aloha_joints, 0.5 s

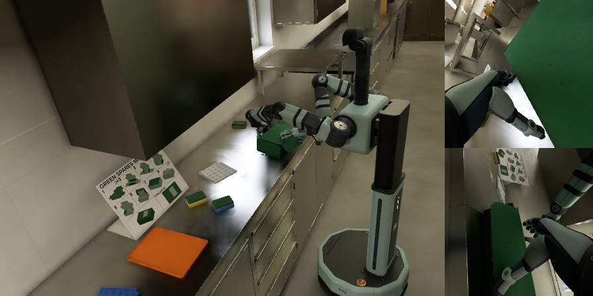R joints 121 -21 52 129 84 66 23, 430 57 971, 66 2 -75, 51 73 47, 81, tips 11 -31 88, 18 103 96, 3 103 97, -11 104 94. L joints 111 8 25 56 -15 -49 -74, 620 57 963, 6 0 -100, -7 100 0, 81, tips 13 22 97, 18 -100 98, 4 -100 99, -11 -101 96. Torso joints 742. Base. Camera -569 1589 1975, 62 -61 -48, -75 -65 -14
[1.929, 0.135, 0.445, 0.972, -0.270, -0.859, -1.294, 1.00, 0.013, 0.022, 0.097, 0.018, -0.100, 0.098, 0.004, -0.100, 0.099, -0.011, -0.101, 0.096, 2.105, -0.363, 0.909, 2.250, 1.467, 1.146, 0.405, 1.00, 0.011, -0.031, 0.088, 0.018, 0.103, 0.096, 0.003, 0.103, 0.097, -0.011, 0.104, 0.094, 0.742, 0.000, 0.000, 0.000]

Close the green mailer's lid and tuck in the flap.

[1.903, 0.126, 0.454, 0.915, -0.269, -0.889, -1.292, 1.00, 0.013, 0.022, 0.097, 0.018, -0.100, 0.098, 0.004, -0.101, 0.099, -0.011, -0.101, 0.096, 2.114, -0.327, 0.894, 2.232, 1.351, 1.165, 0.287, 1.00, 0.014, -0.031, 0.088, 0.018, 0.103, 0.095, 0.003, 0.103, 0.097, -0.011, 0.103, 0.094, 0.742, -0.004, 0.000, 0.000]
